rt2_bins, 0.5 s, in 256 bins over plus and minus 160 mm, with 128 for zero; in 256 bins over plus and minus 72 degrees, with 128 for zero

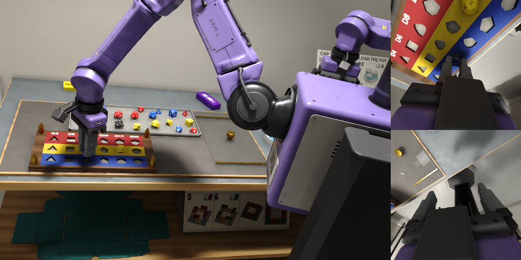R 357 19 1114, 0 0 -100, 0 -100 0, 94. L 151 621 912, 1 0 -100, -64 -77 -1, 20. Base. Camera -661 319 1519, 86 3 -50, 15 -97 19

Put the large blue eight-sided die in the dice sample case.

0 128 128 128 128 128 128 0 128 128 116 128 128 128 214 128 128 128
